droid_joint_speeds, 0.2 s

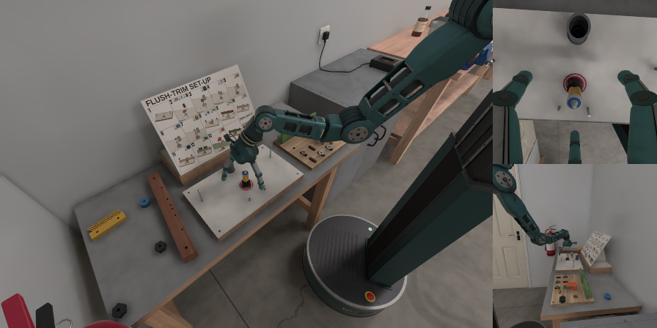R joints -16 25 77 12 -64 162, 562 159 80, 0 0 -100, -84 -54 0, 148, tips 0 -82 153, 71 41 153, -71 41 153. Torso joints 788. Base. Camera 340 663 709, 27 -63 -72, -94 -35 -5

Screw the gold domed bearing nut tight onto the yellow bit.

[0.00, 0.00, 0.00, 0.00, 0.00, 0.00, 0.00, 0.000, -0.008, 0.000, 0.000, 0.000, 0.000, 0.000, 0.000, 0.000, 0.000, 0.000, 0.000, 0.00]
